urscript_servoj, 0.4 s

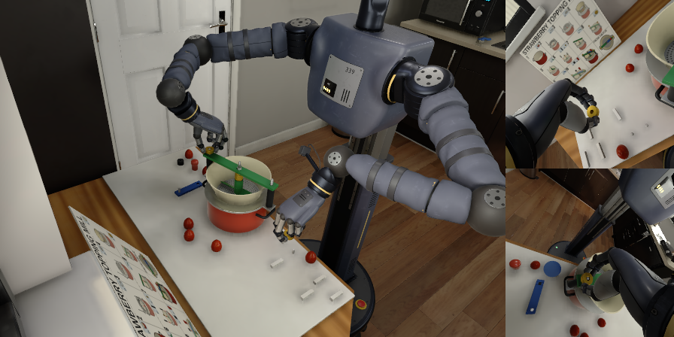R joints 77 39 -82 91 114 -104 -110, 437 -176 204, 0 0 -100, -97 25 0, 20, tips 15 29 124, 23 64 125, 6 65 125, -10 43 56, -22 42 51. L joints 63 59 -89 136 27 -75 79, 424 178 146, 1 0 -100, -100 9 -1, 19, tips 15 -26 125, 24 -60 125, 6 -61 126, -10 -41 58, -22 -41 52. Torso joints 781. Camera 925 634 827, -51 -63 -59, -80 59 6
servoj([1.3414, 0.6833, -1.4295, 1.5911, 1.9957, -1.8153, -1.9174]) # right
rq_move(202) # right
set_thumb([0.015, 0.029, 0.124]) # right
set_index([0.023, 0.064, 0.125]) # right
set_middle([0.006, 0.065, 0.125]) # right
set_ring([-0.010, 0.043, 0.056]) # right
set_little([-0.022, 0.042, 0.051]) # right
servoj([1.0944, 1.0365, -1.5451, 2.3722, 0.4792, -1.3120, 1.3821]) # left
rq_move(204) # left
set_thumb([0.015, -0.026, 0.125]) # left
set_index([0.024, -0.060, 0.125]) # left
set_middle([0.006, -0.061, 0.126]) # left
set_ring([-0.010, -0.041, 0.058]) # left
set_little([-0.022, -0.041, 0.052]) # left
set_torso([0.781])

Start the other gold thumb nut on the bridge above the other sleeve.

servoj([1.3399, 0.6836, -1.4301, 1.5910, 1.9941, -1.8135, -1.9189]) # right
rq_move(241) # right
set_thumb([0.016, 0.041, 0.121]) # right
set_index([0.023, 0.059, 0.124]) # right
set_middle([0.006, 0.060, 0.123]) # right
set_ring([-0.010, 0.042, 0.056]) # right
servoj([1.2009, 0.6348, -1.4911, 2.4347, 0.6339, -1.8975, 1.7897]) # left
rq_move(244) # left
set_thumb([0.016, -0.040, 0.122]) # left
set_index([0.023, -0.055, 0.124]) # left
set_middle([0.006, -0.055, 0.123]) # left
set_ring([-0.010, -0.042, 0.056]) # left
set_little([-0.021, -0.041, 0.052]) # left
